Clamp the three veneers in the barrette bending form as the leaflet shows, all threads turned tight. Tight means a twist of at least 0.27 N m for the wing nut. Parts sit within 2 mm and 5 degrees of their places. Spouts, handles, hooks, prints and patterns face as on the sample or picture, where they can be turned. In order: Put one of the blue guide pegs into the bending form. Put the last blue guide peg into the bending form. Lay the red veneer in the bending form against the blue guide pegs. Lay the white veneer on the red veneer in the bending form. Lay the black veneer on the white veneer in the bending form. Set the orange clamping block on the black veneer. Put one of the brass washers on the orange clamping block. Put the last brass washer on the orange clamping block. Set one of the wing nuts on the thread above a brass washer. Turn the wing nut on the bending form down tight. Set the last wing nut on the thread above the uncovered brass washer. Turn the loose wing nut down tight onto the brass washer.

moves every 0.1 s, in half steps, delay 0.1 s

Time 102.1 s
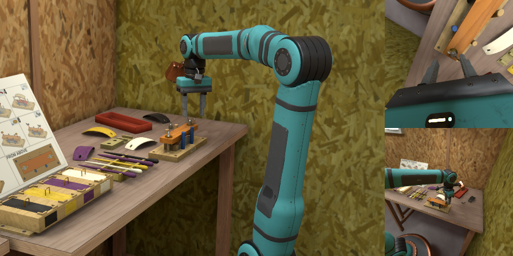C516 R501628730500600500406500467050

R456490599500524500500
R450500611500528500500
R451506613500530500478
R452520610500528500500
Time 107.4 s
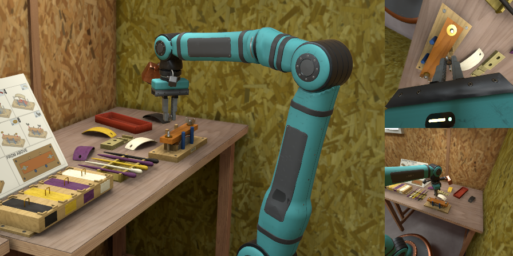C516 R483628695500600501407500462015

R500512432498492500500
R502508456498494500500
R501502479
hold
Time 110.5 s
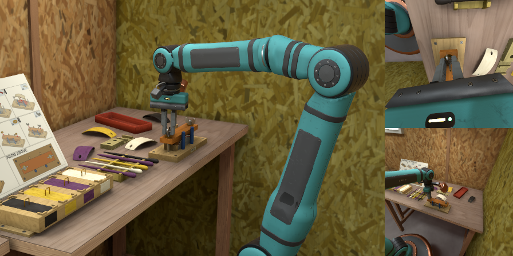C516 R483635688500600500408500540017

R502498500500532500500
R507488496
R512482491
R516482488
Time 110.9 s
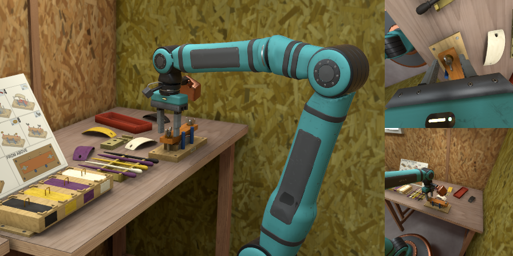C516 R484634687500600500419500559050

R518486490500498500500
R528492506500486500500
R538496520500472500500
R543498518500462500500
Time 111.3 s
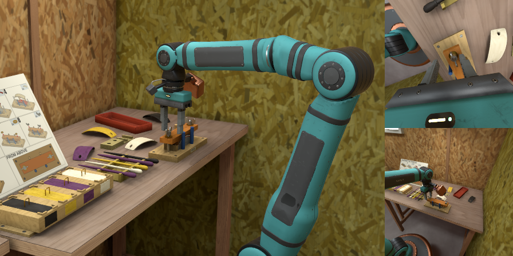C516 R488632688500600500415500552050

R540498503500460500500
R531498482500460500500
R517498469500460500500
R500498465502460500500
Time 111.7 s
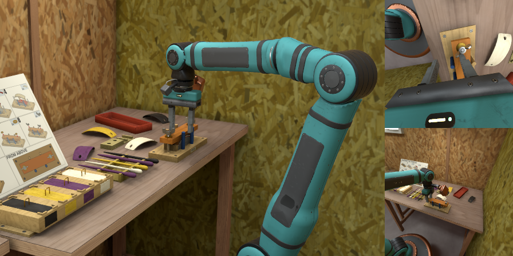C516 R493632687500600500405500531050

R486498466500460500500
R475498481500462500500
R469500501500462500500
R469500526500462500500
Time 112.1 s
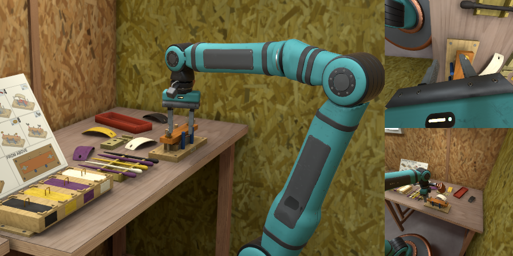C516 R490632683500600501400500503049

R473500541498460500500
R486498555498460500500
R499498558500460502500
R517498547500462502500
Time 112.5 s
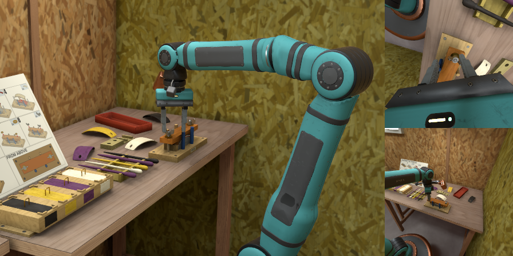C516 R486632691500600500403500477050

R528498530500462502500
R534498506502462500500
R535498490502462500500
R525498474502462500500
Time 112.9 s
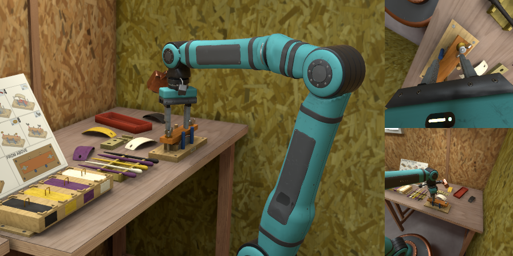C516 R491633694500600500412500453051

R512500466500460500500
R494500466500460500500
R478498476500460500500
R462498495500462500500
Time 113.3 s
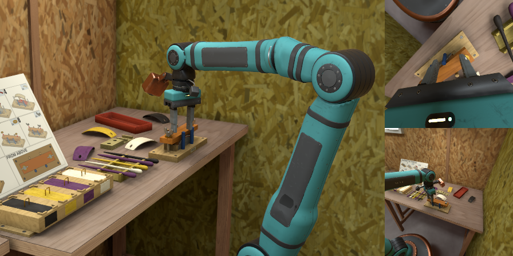C516 R492633689500600501425500434049

R451498512498462500500
R453500528498462500500
R460500538500460500500
R479498542500460502500
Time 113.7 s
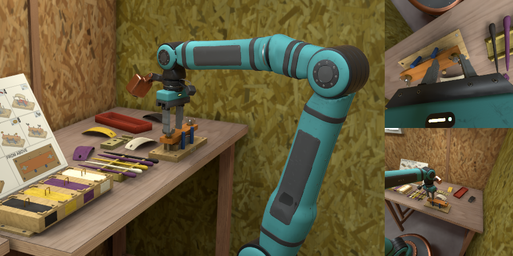C516 R483633693500600500447500415050

R499498539500462502500
R519498528500462500500
R532498515500462500500
R536498497500460500500
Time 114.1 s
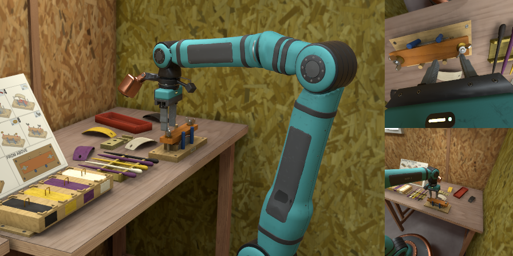C516 R483633698500600500467500406050

R535498481500462500500
R520498471500462500500
R500500465500462500500
R476500469500460500500
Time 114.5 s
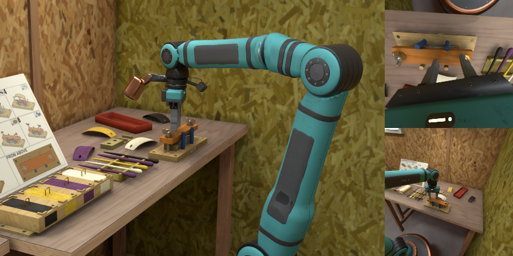C516 R488633695500600500492500400049

R459498473500460500500
R447498486500460500500
R444498499500462500500
R454500515500462500500
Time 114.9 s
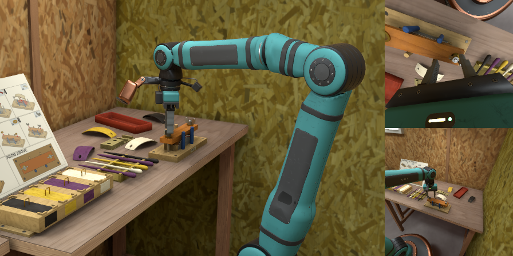C516 R479633692500600501521501402050

R471500525498462500500
R495498532499462502500
R514498532500462502500
R530498522500460500500
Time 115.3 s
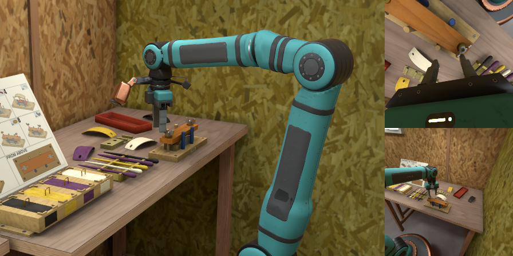C516 R476633697500600500545500411050

R537498510500460500500
R533498492500460500500
R525498474502462500500
R506498457502462500500
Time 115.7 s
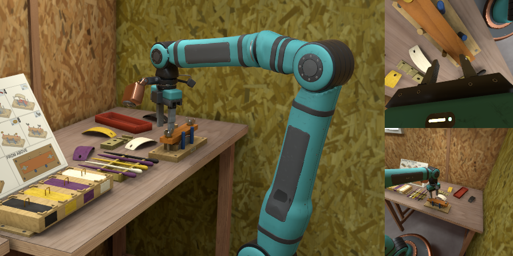C516 R481633697499600500564500424049

R493498452500464500500
R489498464500474500500
hold
hold
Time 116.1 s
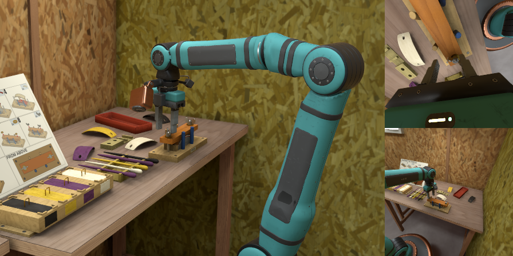C516 R480633690500600501579501438050

hold
hold
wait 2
R509500494500496500500
R516504488500488500500
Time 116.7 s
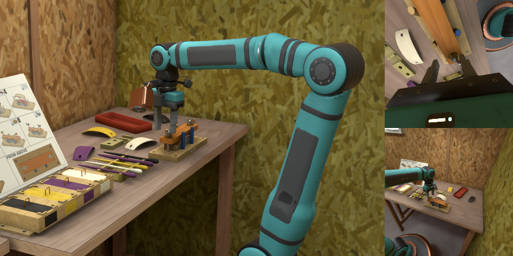C516 R480633690500600501579501439050

R517508486500474500500
R512510491500462500500
R507510494500460500500
R503508497500468500500
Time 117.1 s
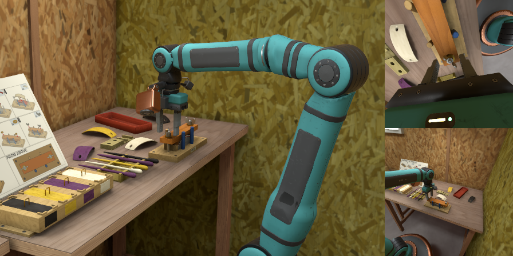C516 R483635688500600501590501457050

hold
R502500500500494500500
hold
hold
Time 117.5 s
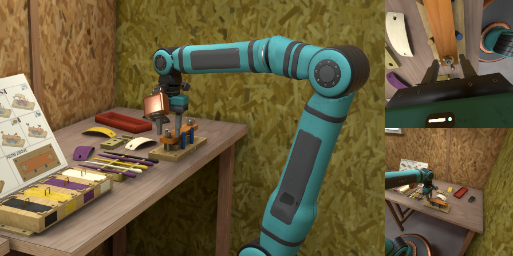C516 R483636688500600501593500464050

R502498500500500500460
R502498500500500500460
R502498500500500500460
R502498500500500500476
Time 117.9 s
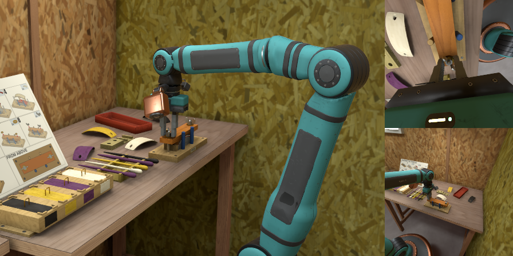C516 R483636688500600501593500464014

hold
hold
R500498500500506500500
R502498500500542500500
R502498500500580500500
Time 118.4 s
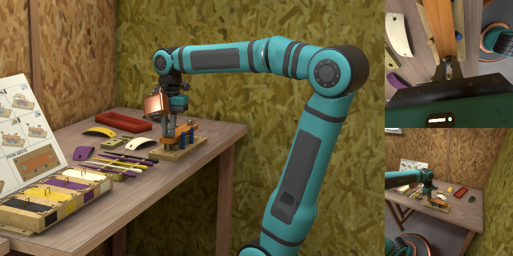C516 R483636688500600501586500450014

R502498500500606500500
R502498500500612500500
R502498500500612500500
R502498500500612500500
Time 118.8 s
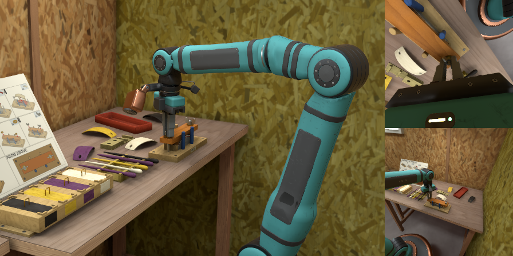C516 R483636688500600500531500405014

R502498500500612500500
R502498500500612500500
R502498500500612500500
R502498500500612500500
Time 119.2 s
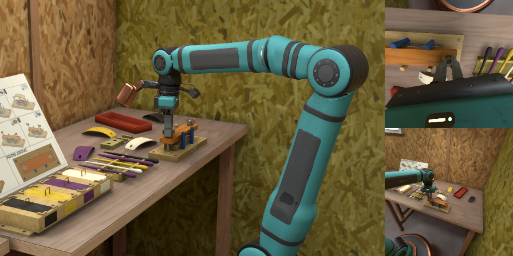C516 R483636688501600500459500409014

R502498500500614500500
R502498500500614500500
R502498500500612500500
R502498500500612500500
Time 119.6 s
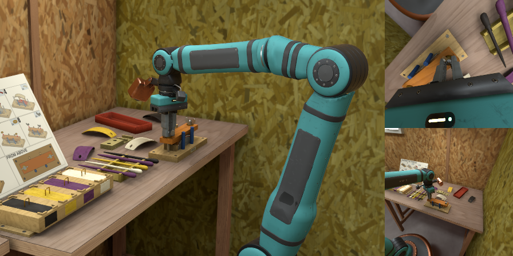C516 R483636688500600500412500452014

R502498500500612498500
R502498500500614498500
R502498500500614498500
R502498500500614498500
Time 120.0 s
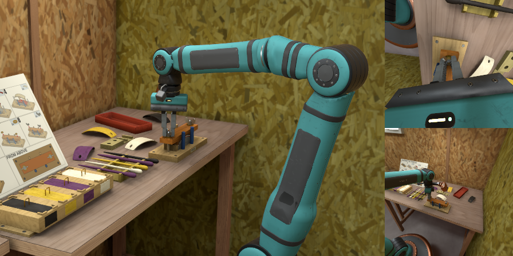C516 R483636688500600499403500523014

R501498498500614498500
R501498498500606498500
R502498500500572498500
R502498500500536500500
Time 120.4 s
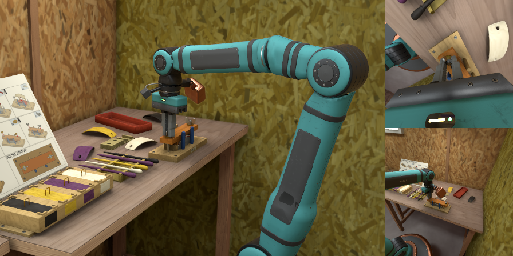C516 R483636688500600499436501577014

hold
hold
hold
R502498500500536500500
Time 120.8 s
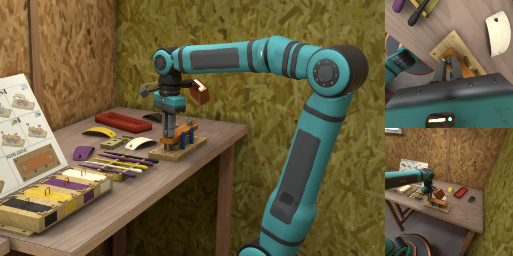C516 R483636688500600499439501579014

R502498500500566500500
R502498500500560500500
hold
hold
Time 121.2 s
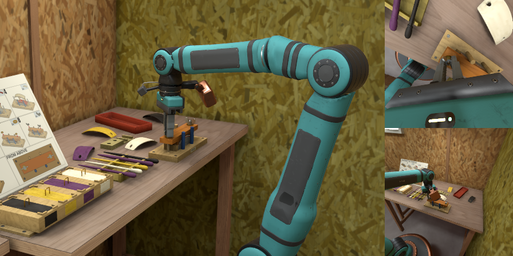C516 R483636688500600499465500594014

hold
R502498500500502500524
R500498500500500500500
hold
